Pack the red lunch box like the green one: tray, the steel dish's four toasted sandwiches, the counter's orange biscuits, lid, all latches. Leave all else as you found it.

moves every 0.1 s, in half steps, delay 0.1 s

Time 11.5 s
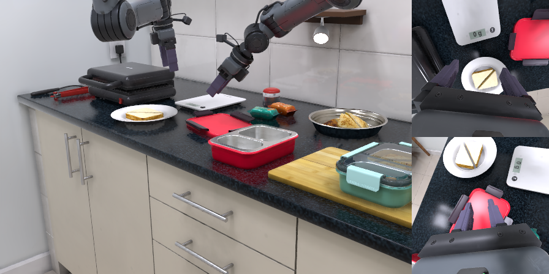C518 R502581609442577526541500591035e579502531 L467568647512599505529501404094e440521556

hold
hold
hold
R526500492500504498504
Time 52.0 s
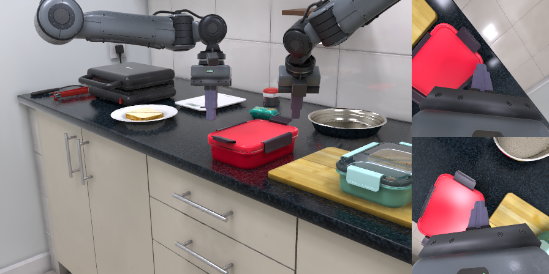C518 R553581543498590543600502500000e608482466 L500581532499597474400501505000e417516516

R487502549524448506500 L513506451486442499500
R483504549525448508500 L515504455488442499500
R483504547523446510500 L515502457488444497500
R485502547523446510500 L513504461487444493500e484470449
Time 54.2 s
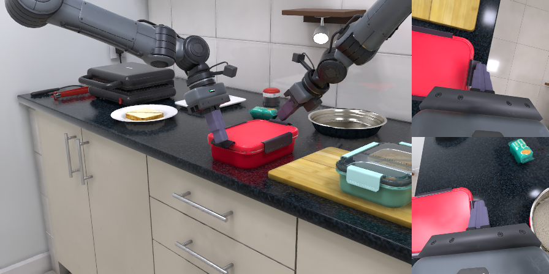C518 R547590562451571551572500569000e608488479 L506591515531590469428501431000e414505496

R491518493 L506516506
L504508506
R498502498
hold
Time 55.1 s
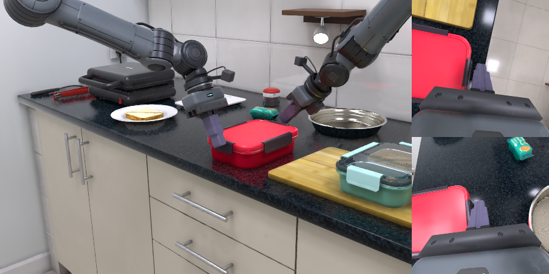C518 R550588564451571551572500569000e609486480 L503589512531590469428501431000e411504495

R515452511 L487452487
R511448507500500500540 L491448491500500500540
R511448507500500500540 L491448491500500500540
R509448509500500500540 L491450493500500500540
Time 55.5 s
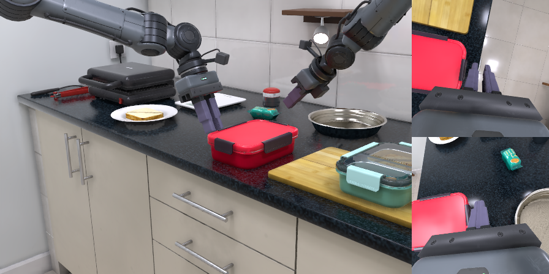C518 R552577566451571551572500569012e613480478 L501578510531590469428501431029e404501495

R509448509500500500540 L491450493500500500540e467502520
R509452507500500500540 L491450493500500500540e466506528
R507458508500500500540 L493458492500500500536e474506526
R504468504500500500539 L496470494e483506521
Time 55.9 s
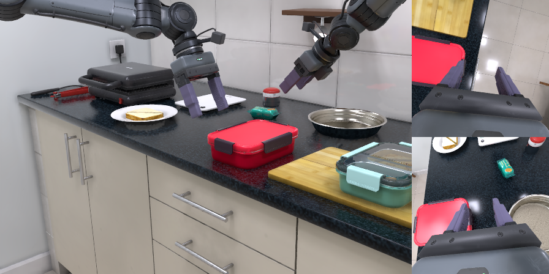C518 R554567568452571551573500569069e616474476 L499568508531590469428501430087e397501500

R502484502 L498484496e491504513
Le498500502
hold
R500500500
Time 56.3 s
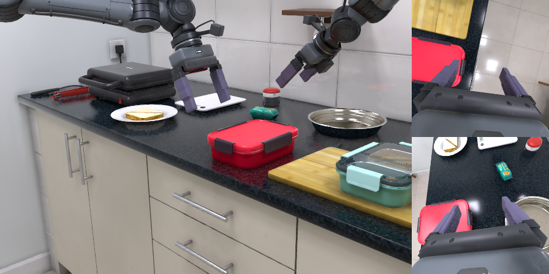C518 R555565568452571551573500569094e616473476 L499566508531590469428501430094e396502501

hold
hold
hold
hold
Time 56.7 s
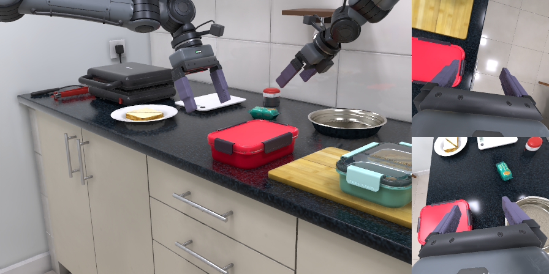C518 R555564568452571551573500569094e616473476 L499566508531590469428501430094e396502501

hold
hold
hold
hold
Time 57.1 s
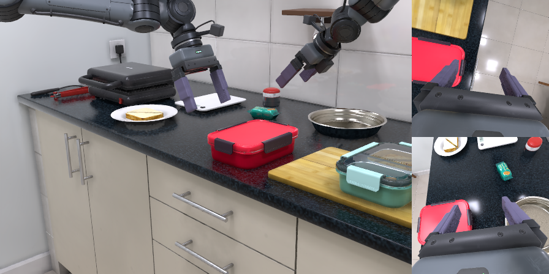C518 R555565568452571551573500569094e616473476 L499566508531590469428501430094e396502501

done
